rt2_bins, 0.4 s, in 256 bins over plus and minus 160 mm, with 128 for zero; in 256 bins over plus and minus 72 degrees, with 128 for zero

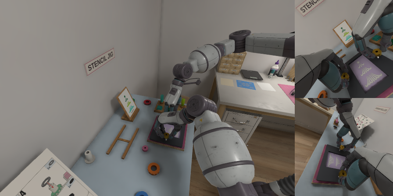R 654 -255 66, -2 1 -100, 49 87 0, 19, tips 23 36 153, 32 77 154, 9 73 154. L 676 -103 67, 3 1 -100, -97 25 -3, 18, tips 21 -36 153, 34 -75 155, 8 -73 154. Base. Camera 693 402 625, 13 -81 -57, -99 -16 1

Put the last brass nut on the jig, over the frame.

0 128 128 121 128 127 105 248 127 128 128 128 128 128 128 128 128 128 128 121 128 128 106 250 128 128 128 128 128 128 128 128 128 128 128 128
